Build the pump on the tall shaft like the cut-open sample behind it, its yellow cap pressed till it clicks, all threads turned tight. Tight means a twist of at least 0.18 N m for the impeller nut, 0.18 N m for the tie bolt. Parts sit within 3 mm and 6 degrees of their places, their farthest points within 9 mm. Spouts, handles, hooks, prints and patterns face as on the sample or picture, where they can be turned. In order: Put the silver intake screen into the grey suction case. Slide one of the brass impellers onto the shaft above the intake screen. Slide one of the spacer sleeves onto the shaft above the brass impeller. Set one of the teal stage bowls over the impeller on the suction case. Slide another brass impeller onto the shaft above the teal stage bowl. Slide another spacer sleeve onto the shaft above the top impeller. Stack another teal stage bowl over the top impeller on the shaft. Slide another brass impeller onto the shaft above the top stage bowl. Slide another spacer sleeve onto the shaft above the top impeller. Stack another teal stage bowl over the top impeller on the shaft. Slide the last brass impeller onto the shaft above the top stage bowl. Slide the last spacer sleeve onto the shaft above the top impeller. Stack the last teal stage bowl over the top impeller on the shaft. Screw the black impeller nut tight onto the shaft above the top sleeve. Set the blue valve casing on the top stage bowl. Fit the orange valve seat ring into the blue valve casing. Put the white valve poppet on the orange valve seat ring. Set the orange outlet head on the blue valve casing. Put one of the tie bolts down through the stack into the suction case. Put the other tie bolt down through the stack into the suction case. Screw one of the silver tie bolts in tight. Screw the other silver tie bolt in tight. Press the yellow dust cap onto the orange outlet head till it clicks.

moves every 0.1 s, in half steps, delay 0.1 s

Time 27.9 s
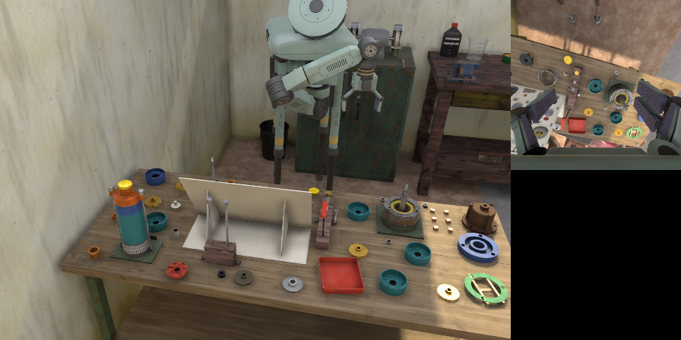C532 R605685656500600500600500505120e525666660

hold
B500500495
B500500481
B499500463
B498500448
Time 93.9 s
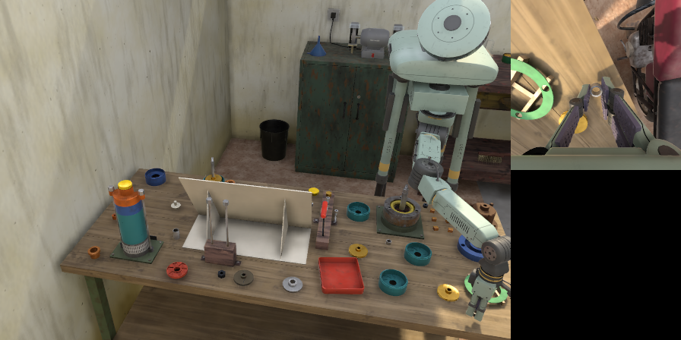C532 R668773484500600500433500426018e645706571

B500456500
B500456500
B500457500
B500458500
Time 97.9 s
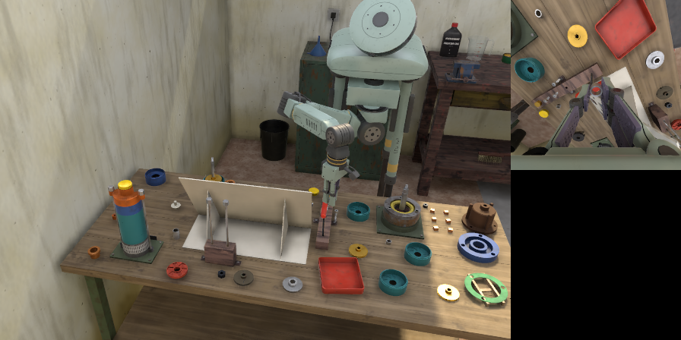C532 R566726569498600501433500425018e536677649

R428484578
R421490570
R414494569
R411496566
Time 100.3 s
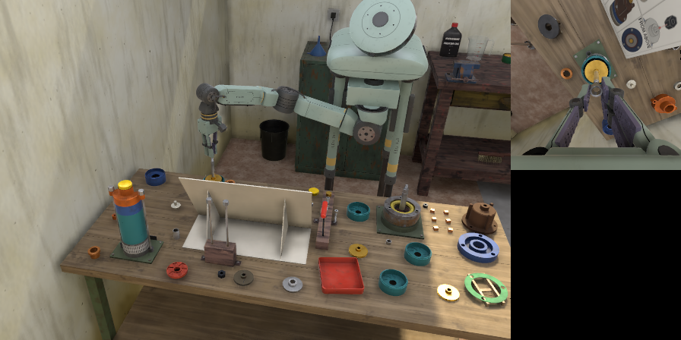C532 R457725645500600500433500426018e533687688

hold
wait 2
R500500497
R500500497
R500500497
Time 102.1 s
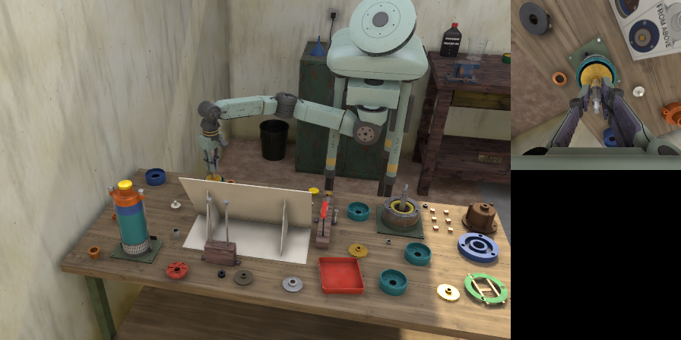C532 R457746645500600500433500426018e533698694

R500532500
R500516500
hold
hold
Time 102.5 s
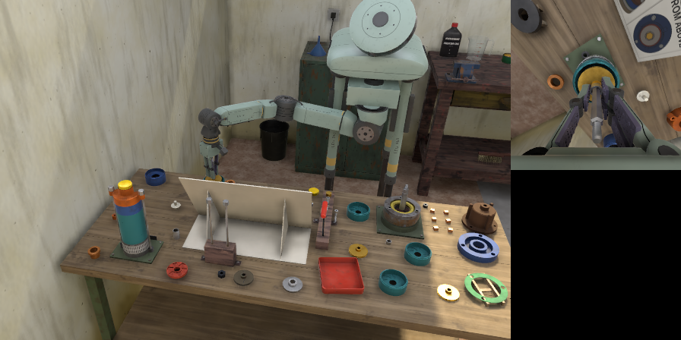C532 R457750645500600500433500426018e532700694

R500502500500500500513
hold
R500500500
hold
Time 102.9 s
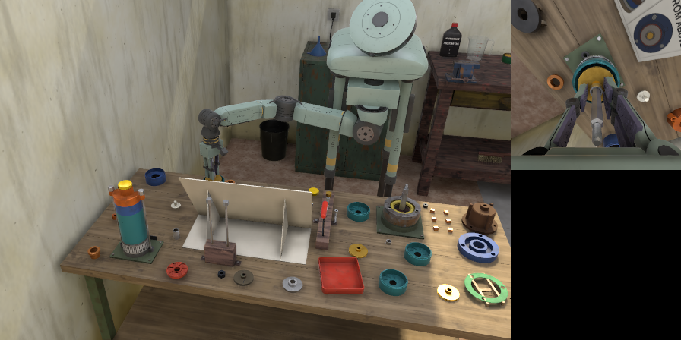C532 R457751645500600500433500426030e532700695

hold
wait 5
R500500503
hold
hold
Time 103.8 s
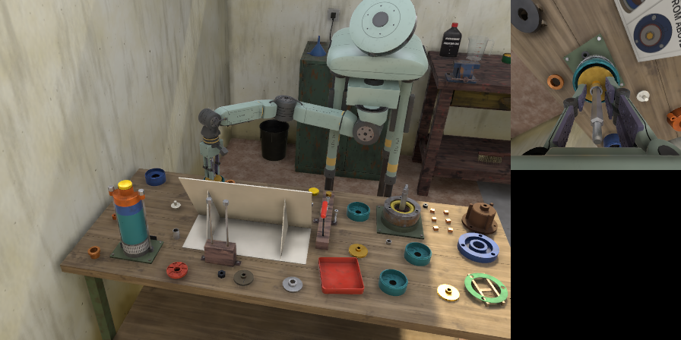C532 R457750646500600500433500426031e533700695

hold
R500470500
R502438501
R500414500
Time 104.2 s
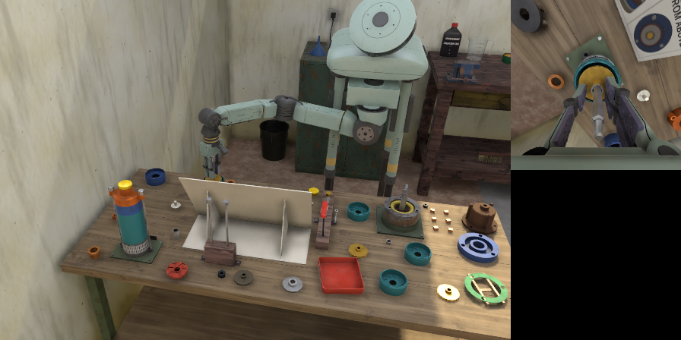C532 R457748646500600500433500426031e533699695

R496404502
R500410500
R508422496
R529442487
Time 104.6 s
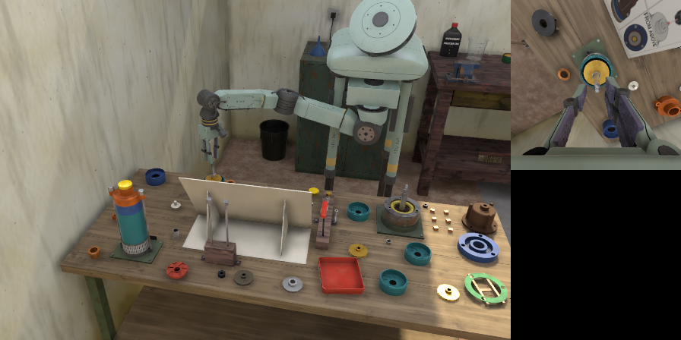C532 R457728646500600499433500426031e533689690

R548460477
R566478471502500501500
R578490463502500501540
R584498461501500498540
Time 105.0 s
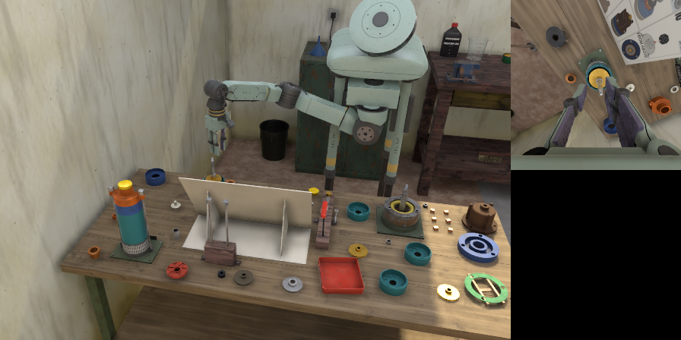C532 R467719642499600500433499426031e536684694

R590502458500500497540
R595506457498500499540
R597510456500500500540
R601512454501500498540
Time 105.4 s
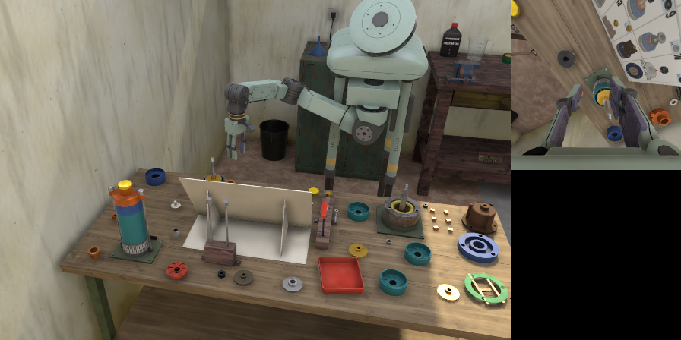C532 R486719633498600501433499426050e539683702

R602510452500500497540
R599510452500500497539
R599512452
R602512452
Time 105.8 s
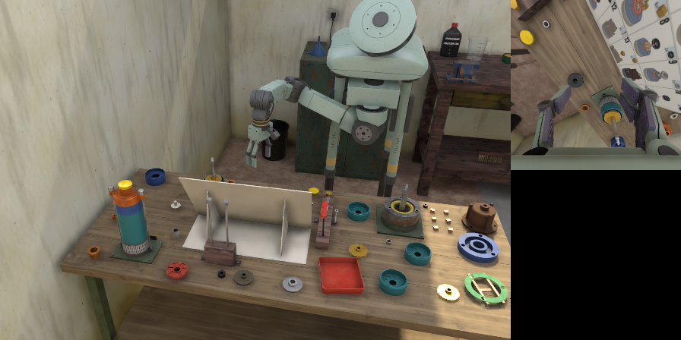C532 R508721623498600501433500426086e541682704

R602512452
R603512451
R601512451
R601512451
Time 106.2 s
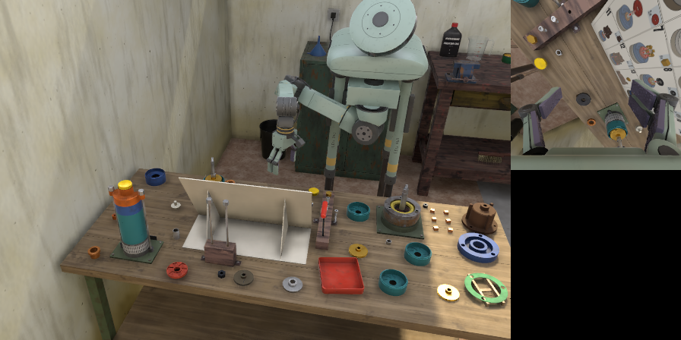C532 R533724612498600502433500426107e539679699

R599512452500498500500
R602512452
R602514452
R599514452e480504427
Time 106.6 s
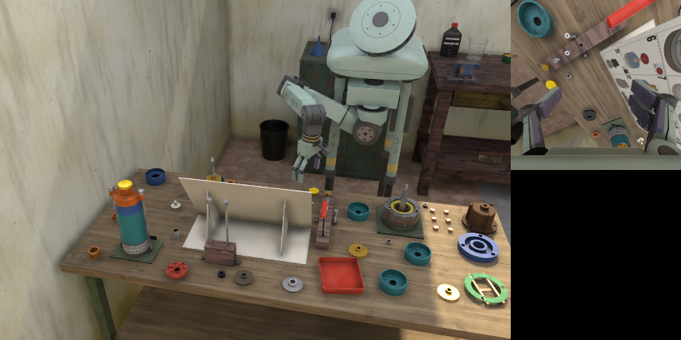C532 R553726604497600502434500425107e538676691

R601516451e481506417
R595520451e482514409
R594522453e485520402
R595526451e497508401
